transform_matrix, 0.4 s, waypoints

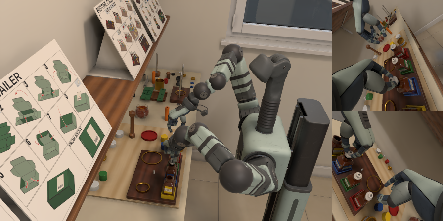R 400 -37 181, 0 1 -100, 97 26 0, 15, tips 13 20 104, 13 58 105, 5 37 62, -8 34 55. L 393 104 139, 0 -1 -100, -50 87 -1, 3, tips 12 -28 104, 15 -48 106, 5 -38 53, -8 -36 47. Base. Camera 321 1165 977, 9 -86 -51, -99 -14 6
right matrix: -0.262 0.965 0.000 0.400 0.965 0.262 0.007 -0.037 0.006 0.002 -1.000 0.181; gripper: 0.015; thumb: 0.013 0.020 0.104; index: 0.013 0.058 0.105; middle: 0.005 0.037 0.062; ring: -0.008 0.034 0.055
left matrix: -0.866 -0.500 0.002 0.393 -0.500 0.866 -0.007 0.104 0.002 -0.007 -1.000 0.139; gripper: 0.003; thumb: 0.012 -0.028 0.104; index: 0.015 -0.048 0.106; middle: 0.005 -0.038 0.053; ring: -0.008 -0.036 0.047
base: 0.000 0.000 0.000

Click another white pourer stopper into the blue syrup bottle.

right thumb: 0.012 0.020 0.104; index: 0.012 0.058 0.105
left matrix: -0.866 -0.493 0.082 0.391 -0.495 0.869 -0.008 0.107 -0.067 -0.047 -0.997 0.128; gripper: 0.000; thumb: 0.014 -0.041 0.100; index: 0.016 -0.034 0.101; middle: 0.005 -0.037 0.053; ring: -0.008 -0.035 0.047
